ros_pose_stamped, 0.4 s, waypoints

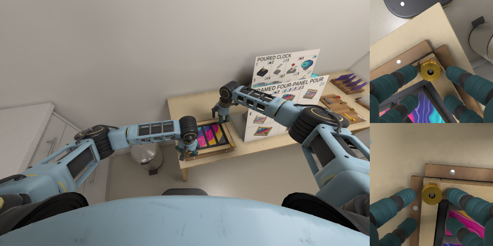R 538 -200 42, -1 0 -100, -95 -30 1, 32, tips 19 -24 131, 19 24 131, -19 24 131, -19 -24 131. L 345 -14 43, -1 0 -100, 31 95 -1, 29, tips 18 22 131, 19 -23 131, -19 -22 131, -19 22 131. Base. Head 0 57. Camera 124 -1 646, 54 0 -84, 0 -100 0
right_pose: {position: {x: 0.5383, y: -0.2000, z: 0.0419}, orientation: {x: 0.807, y: -0.590, z: -0.003, w: 0.004}}
right_gripper: {position: 0.0317}
right_thumb: {thumb_x: 0.0186, thumb_y: -0.0238, thumb_z: 0.1313}
right_index: {index_x: 0.0186, index_y: 0.0241, index_z: 0.1311}
right_middle: {middle_x: -0.0186, middle_y: 0.0242, middle_z: 0.1310}
right_ring: {ring_x: -0.0186, ring_y: -0.0245, ring_z: 0.1308}
left_pose: {position: {x: 0.3452, y: -0.0140, z: 0.0429}, orientation: {x: -0.159, y: -0.987, z: 0.003, w: 0.003}}
left_gripper: {position: 0.0288}
left_thumb: {thumb_x: 0.0182, thumb_y: 0.0225, thumb_z: 0.1310}
left_index: {index_x: 0.0186, index_y: -0.0225, index_z: 0.1308}
left_middle: {middle_x: -0.0186, middle_y: -0.0222, middle_z: 0.1310}
left_ring: {ring_x: -0.0186, ring_y: 0.0220, ring_z: 0.1312}
base: {forward: 0.0000, left: 0.0000, turn_left: 0.000}
head: {pan: 0.001, tilt: 1.001}

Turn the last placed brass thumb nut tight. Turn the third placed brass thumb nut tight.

right_pose: {position: {x: 0.5384, y: -0.1995, z: 0.0421}, orientation: {x: 0.803, y: -0.596, z: -0.003, w: 0.004}}
right_gripper: {position: 0.0162}
right_thumb: {thumb_x: 0.0186, thumb_y: -0.0156, thumb_z: 0.1304}
right_index: {index_x: 0.0186, index_y: 0.0155, index_z: 0.1301}
right_middle: {middle_x: -0.0186, middle_y: 0.0156, middle_z: 0.1300}
right_ring: {ring_x: -0.0186, ring_y: -0.0167, ring_z: 0.1298}
left_pose: {position: {x: 0.3451, y: -0.0158, z: 0.0430}, orientation: {x: -0.167, y: -0.986, z: 0.003, w: 0.003}}
left_gripper: {position: 0.0169}
left_thumb: {thumb_x: 0.0182, thumb_y: 0.0152, thumb_z: 0.1310}
left_index: {index_x: 0.0186, index_y: -0.0176, index_z: 0.1308}
left_middle: {middle_x: -0.0186, middle_y: -0.0152, middle_z: 0.1310}
left_ring: {ring_x: -0.0186, ring_y: 0.0150, ring_z: 0.1312}
base: {forward: 0.0001, left: 0.0001, turn_left: 0.000}
head: {pan: 0.004, tilt: 1.000}
